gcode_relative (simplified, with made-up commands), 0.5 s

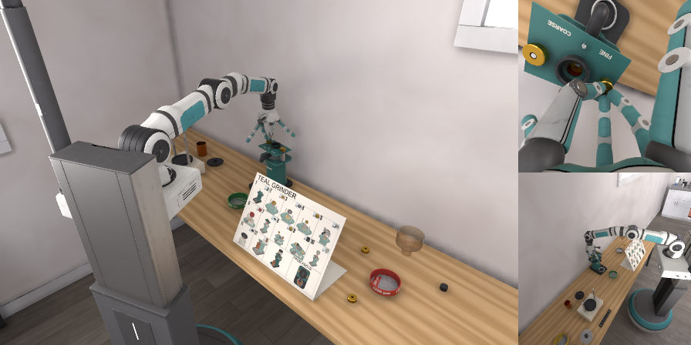R 806 -83 244, 0 1 -100, 83 57 0, 7, tips 0 -11 147, 110 -35 132, 8 9 147, -7 9 147, -112 -37 130. Base. Camera -662 -685 983, 78 35 -51, 39 -92 -4

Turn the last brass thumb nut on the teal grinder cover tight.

G91 G1 X-0.9 Y0.1 Z-8.8 A0.0 B0.0 C-11.8 S6.2
